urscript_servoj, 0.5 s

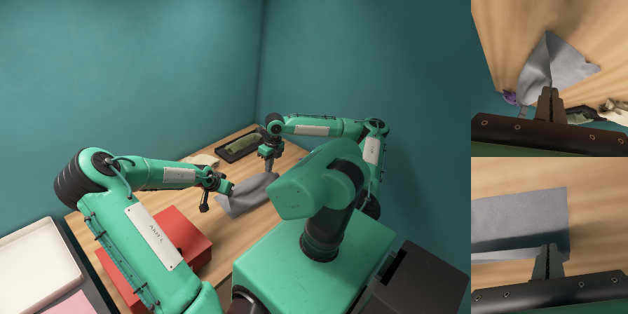R joints 109 72 -102 120 101 -92 49, 466 -360 105, -4 5 -100, -3 -100 -5, 2. L joints 126 9 -126 111 -40 15 -10, 473 -141 109, 1 -65 -76, 95 24 -18, 2. Torso joints 544. Base. Camera -63 374 841, 56 -56 -61, -69 -72 3
servoj([1.9013, 1.2632, -1.7770, 2.0906, 1.7666, -1.6055, 0.8515]) # right
rq_move(249) # right
servoj([2.1972, 0.1516, -2.2020, 1.9308, -0.6930, 0.2611, -0.1759]) # left
rq_move(251) # left
set_torso([0.544])
set_base([0.000, 0.000, 0.0000])

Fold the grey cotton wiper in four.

servoj([1.7907, 1.1634, -1.8099, 1.9566, 1.6461, -1.4992, 0.8282]) # right
rq_move(248) # right
servoj([1.9576, 0.1843, -2.1423, 1.7106, -0.6921, 0.4280, -0.3097]) # left
rq_move(249) # left
